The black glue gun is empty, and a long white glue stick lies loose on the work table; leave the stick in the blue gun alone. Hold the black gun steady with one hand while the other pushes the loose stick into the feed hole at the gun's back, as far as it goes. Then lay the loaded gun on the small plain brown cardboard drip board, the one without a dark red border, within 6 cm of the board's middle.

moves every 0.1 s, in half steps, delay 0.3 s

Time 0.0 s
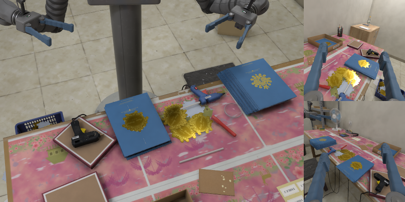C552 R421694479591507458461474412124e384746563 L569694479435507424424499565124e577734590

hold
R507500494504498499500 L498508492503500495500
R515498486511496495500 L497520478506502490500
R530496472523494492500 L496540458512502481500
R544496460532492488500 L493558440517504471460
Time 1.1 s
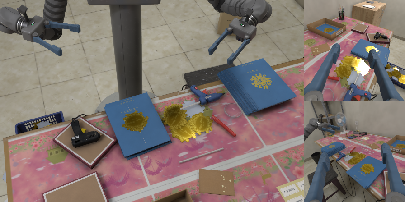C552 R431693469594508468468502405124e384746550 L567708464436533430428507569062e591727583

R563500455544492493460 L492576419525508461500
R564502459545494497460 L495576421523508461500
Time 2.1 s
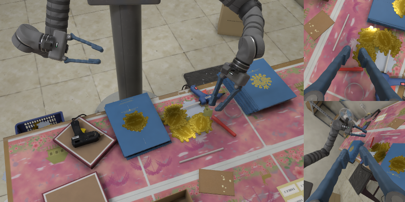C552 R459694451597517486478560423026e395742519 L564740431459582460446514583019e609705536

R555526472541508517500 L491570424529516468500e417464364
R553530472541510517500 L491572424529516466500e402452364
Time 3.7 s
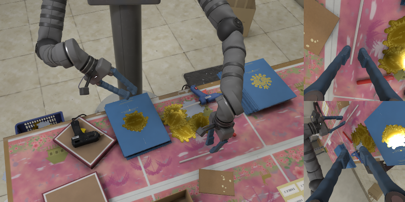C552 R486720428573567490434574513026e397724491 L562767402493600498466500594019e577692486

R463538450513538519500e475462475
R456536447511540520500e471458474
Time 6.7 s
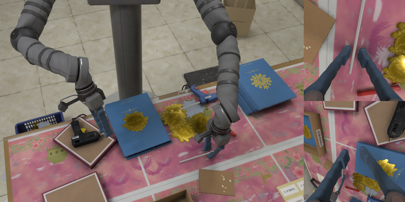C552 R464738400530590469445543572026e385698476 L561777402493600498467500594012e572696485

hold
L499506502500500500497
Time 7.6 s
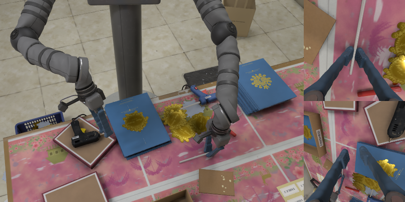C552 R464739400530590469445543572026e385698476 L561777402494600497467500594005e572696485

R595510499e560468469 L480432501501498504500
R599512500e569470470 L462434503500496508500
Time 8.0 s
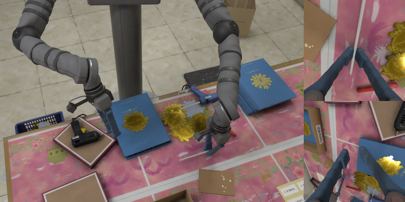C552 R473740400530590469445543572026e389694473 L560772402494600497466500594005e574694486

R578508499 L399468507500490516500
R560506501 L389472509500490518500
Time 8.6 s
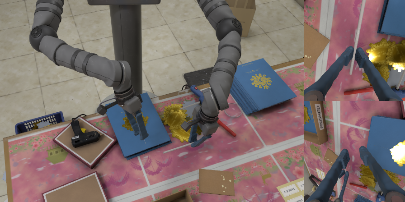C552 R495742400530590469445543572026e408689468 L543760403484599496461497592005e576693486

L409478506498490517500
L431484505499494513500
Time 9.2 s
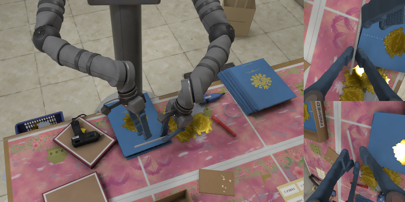C552 R498743400530590469445543572026e409689468 L514753405469595492453492588005e570699486

R501508498
R505518495
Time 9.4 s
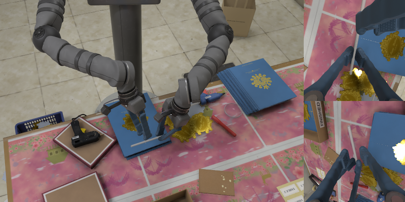C552 R498743400530590469445543572026e409689468 L512753405468594492453491588005e569699485

R510530489
R513536486501500498500
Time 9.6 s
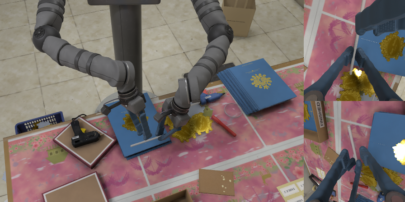C552 R498743400530590469445543572026e409689468 L512752405468594492453491588005e569699485

R512530489
R506522492
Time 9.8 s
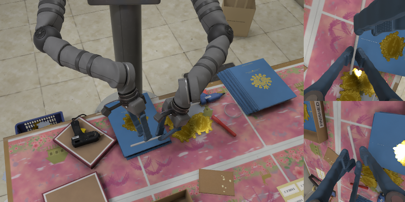C552 R498744400530590469445543572026e410690468 L512752405468594492453491588005e569699485

R505510497
hold
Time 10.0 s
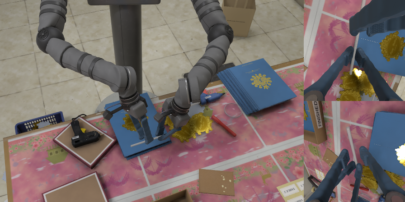C552 R499748399530590469446543572026e412691468 L512753405468594492453491588005e569699485

hold
R498500500500500500474
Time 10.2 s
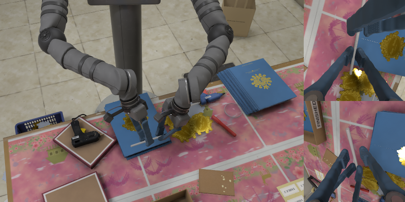C552 R500749398531590469446543572026e413692468 L512753405468594492453491588005e569699485

hold
hold
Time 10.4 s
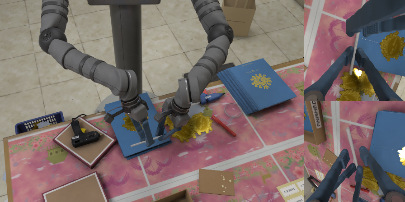C552 R500750398531590469446543572026e414692469 L512753405468594492453491588005e569699485

hold
hold
hold
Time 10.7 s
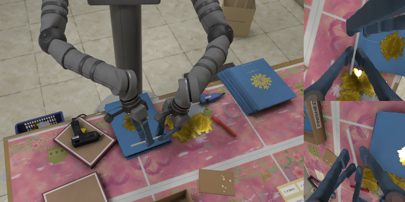C552 R500750398531590469446543572020e414692469 L512753405468594492453491588005e569699485

hold
hold
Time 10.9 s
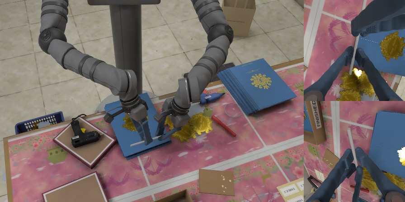C552 R500750398531590469446543572005e414693469 L512753405468594492453491588005e569699485

L500500500500500500524
hold
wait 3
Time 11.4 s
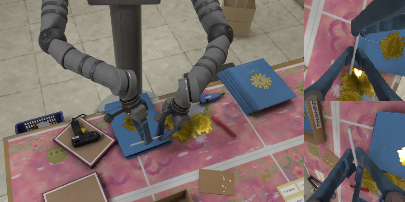C552 R500750398531590469446543572005e414693469 L512752405468594492453491588005e569699485

hold
R492498494 L502490501500500500532
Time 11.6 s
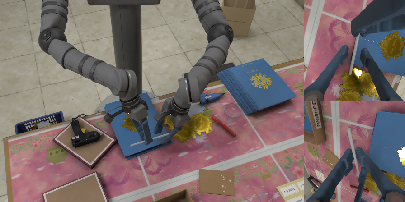C552 R500750398531590469446543572005e414693469 L512753405468594492453491588030e569699485

R476494485 L505472505
R450488473 L488464509498502500500
R421484464502502500500 L454474514496504501500e489504497
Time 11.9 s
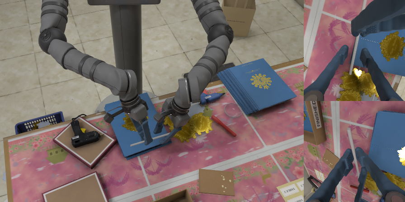C552 R500750398531590469446543572005e414693469 L512753405468594492453491588030e569699485

R400484461506502499500 L414492519495506503500
R387492466509502496500 L386510522495506503500e456516488
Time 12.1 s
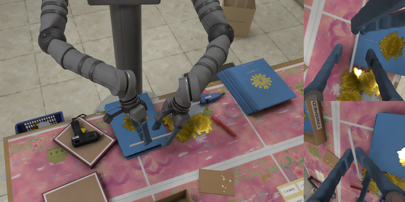C552 R499749397531590469446543572005e413692468 L512751405468594492453491588062e570698485

R382500472511502495500 L376518523494508501500
R379506479513504495500 L368522523494508501500
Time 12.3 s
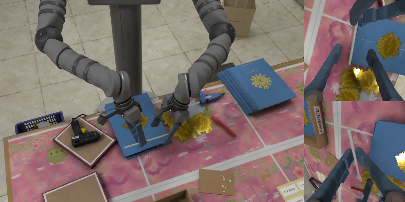C552 R493748394531590469446543572005e409691468 L510748406467594491454492588062e570698485

R378508481515504494500 L368522523493508504500e438510484
R378508483517504494500 L366524525493508504500e435510487
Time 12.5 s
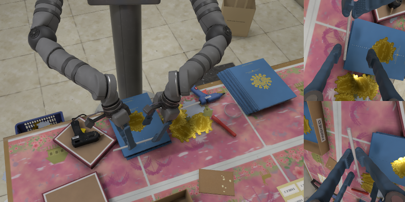C552 R483747391531591471447542574005e403690468 L500748408466594490455493589062e567700484

R378510483517504494500 L368522523493508504500e431510488
R378510483517504494500 L366524525493508504500e427504487
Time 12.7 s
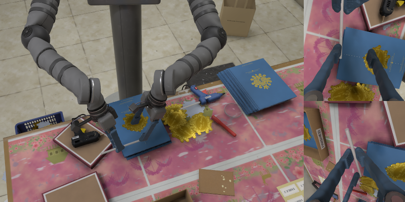C552 R472747389532591475448540576005e397690469 L489750410466593489458495590062e561700483

R376510483517504494500 L380522522493508504500
R379510485515504494500 L402516518
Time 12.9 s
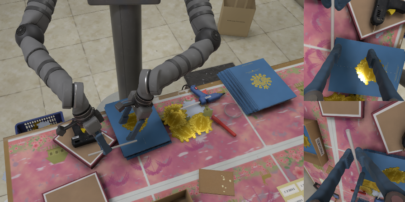C552 R464748387533592478449538578005e393689470 L480752412465593489459496591062e556701481

R389510486514504497500 L435512512496504501500
R413508489512502497500 L465506507
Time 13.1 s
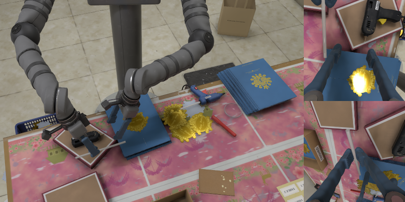C552 R454749386535592482451534580005e389688470 L468754414464592488462497592062e549702480

R442504492
R470502497
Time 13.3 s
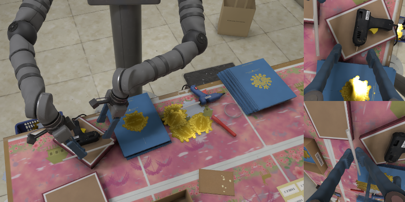C552 R443750384537592487453531582005e387686470 L457756416463592487464499593062e543702479

hold
hold
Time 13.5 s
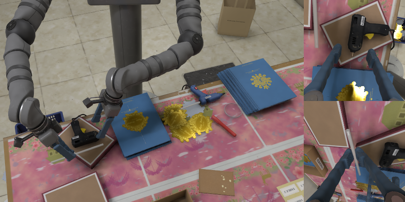C552 R431751383538592491454528584005e387685470 L451757417463592486465500594062e540702479

hold
L498508499
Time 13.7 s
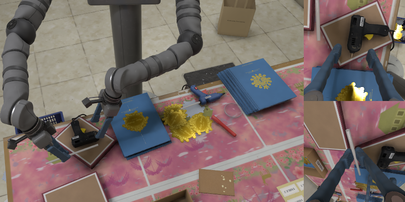C552 R428751382539592492454527585005e388684469 L451757417463592486465500594062e540702479

L493518498
L486532495
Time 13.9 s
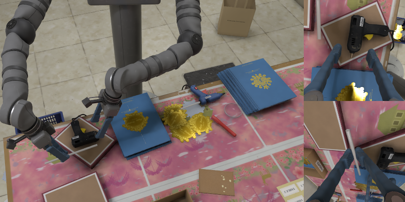C552 R428751382538592492454527585005e387683469 L451757417462592486465500594062e540702479

L480544493
L478548493
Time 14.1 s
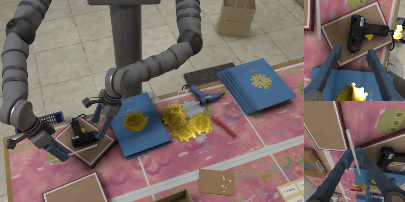C552 R428751382538592492454527585005e387683469 L451757417462592486465500594062e540702479

L478546493498500500500
L483536496
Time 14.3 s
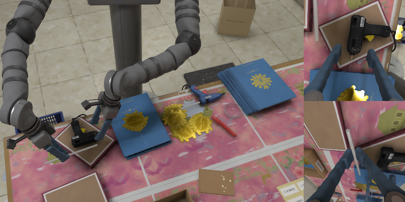C552 R428751382538592492454527585005e387683469 L450760416462592486465500594062e538703479

R500500500501500498500 L489526497
hold
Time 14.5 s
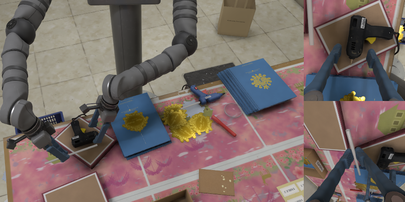C552 R428751382538592492454527585005e387683469 L448764415462592486465500594062e535704480

hold
hold
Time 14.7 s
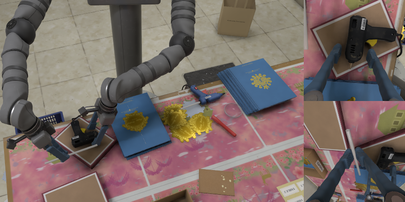C552 R428751382538592492454527585005e387683469 L446767415462592486465500594062e533705481

L500500500500500500460
L500500500500500500460
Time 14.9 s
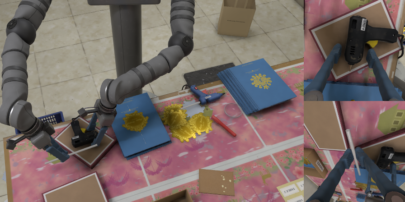C552 R428751382539592492454527585005e388683469 L446769415462591486465500594062e532706481

L500500500500500500460
L500500500
L500500500500500500460
L500500500500500500460
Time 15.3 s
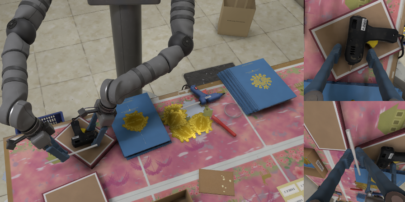C552 R428751382539592492454527585005e388683469 L446769415462591486465500594062e532706481

L500500500500500500490
L500500500500500500490
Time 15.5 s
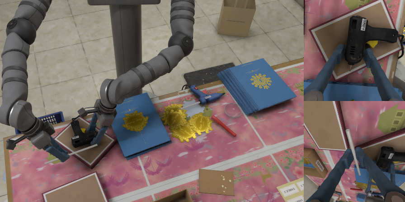C552 R428751382539592492454527585005e388683469 L446769415462591486465500594042e532706481

L500500500500500500490
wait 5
L500486500
L502470500
L512450499
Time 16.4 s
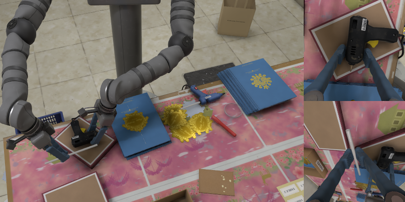C552 R428751382539592492454527585005e388683469 L446769415462591486465500594042e532706481

L531440499499498502500
L562446499499494502500e570494501
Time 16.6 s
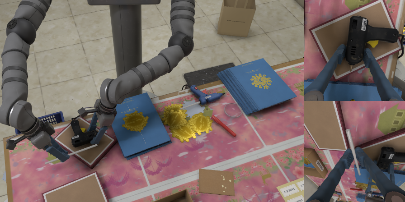C552 R428751382539592492454527585005e388683469 L446768415462591486465500594042e532706481

L593458500496492501500e594504512
L614472501494490501500
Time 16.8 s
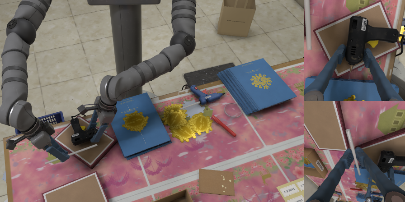C552 R428751382539592492454527585005e388683469 L446765415462592485465501594042e533704480

R502500500 L624478500494488501500
R510500506 L628482499494488501500
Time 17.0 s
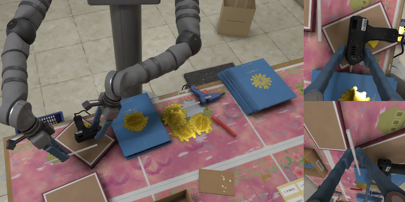C552 R428751382539592492454527585005e388683469 L450760415462591484464502593042e539703480

R521502511 L624482500494488501500
R538502519 L605484501494490501500
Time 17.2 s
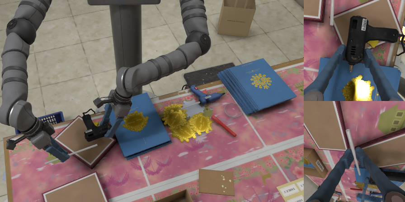C552 R428751382539592492454527585005e388683469 L460757415463591481461503592042e548704481

R549502525 L579488501496492501500
R548502525500500500500 L545494499
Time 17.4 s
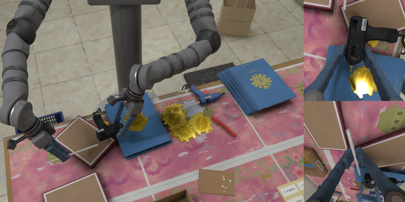C552 R429751383539592492454527585005e388683469 L474755415463590477457506590042e558705484

R536502522 L520496499
R522500513
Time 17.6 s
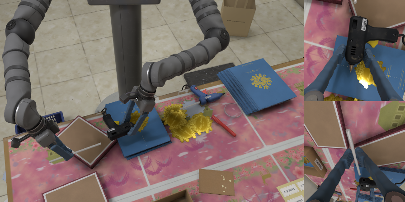C552 R431751384539592492454527585005e387685470 L481754415463589474454507589042e567704487

L502498500
hold
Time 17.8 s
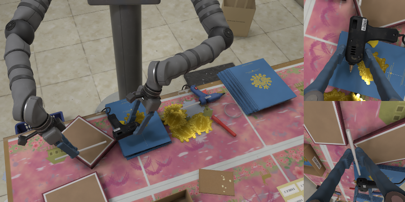C552 R436751387539592492454527585005e385686471 L487753415464589473453507588042e571704489

hold
hold
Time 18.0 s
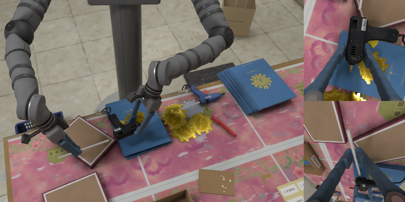C552 R438751388539592492454527585005e384687471 L487753415464589473453507588042e571704489

hold
hold
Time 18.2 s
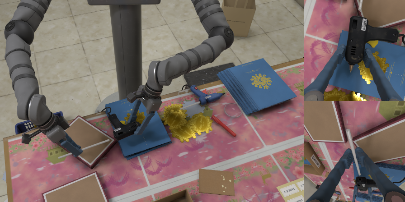C552 R438751388539592492454527585005e384687471 L487753415464589473453507588042e571704489

hold
hold
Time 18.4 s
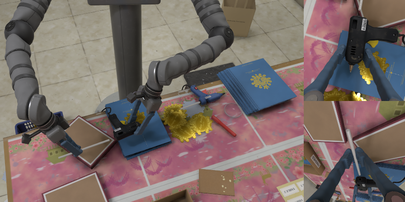C552 R438751388539592492454527585005e384687471 L487753415464589473453507588042e571704489

hold
hold
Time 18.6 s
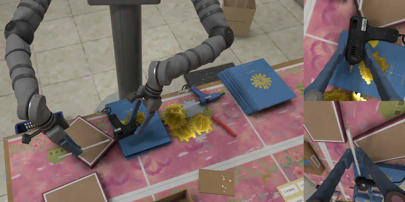C552 R438751388539592492454527585005e384687471 L487753415464589473453507588042e571704489

hold
hold
